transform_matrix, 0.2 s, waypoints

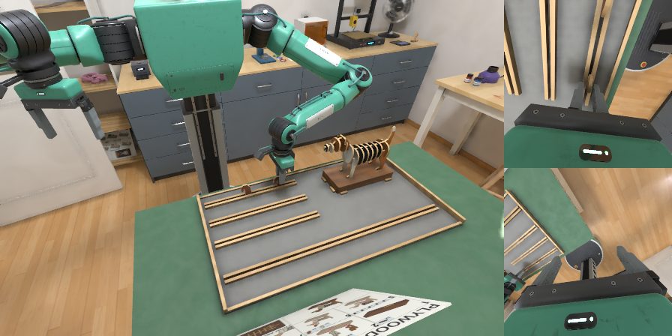R 427 -349 390, -1 0 -100, -39 -92 0, 110. L 410 198 57, 0 0 -100, -100 -1 0, 17. Base. Camera 1040 -106 687, -74 23 -64, 32 95 -3
right matrix: 0.921 -0.388 -0.006 0.427 -0.388 -0.921 0.000 -0.349 -0.006 0.002 -1.000 0.390; gripper: 0.110
left matrix: 0.012 -1.000 0.004 0.410 -1.000 -0.012 0.004 0.198 -0.004 -0.004 -1.000 0.057; gripper: 0.017
base: 0.000 0.000 0.000

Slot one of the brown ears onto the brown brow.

right matrix: 0.921 -0.388 -0.006 0.427 -0.388 -0.921 0.001 -0.349 -0.006 0.002 -1.000 0.390
left matrix: 0.012 -1.000 0.005 0.410 -1.000 -0.012 0.003 0.198 -0.003 -0.005 -1.000 0.054
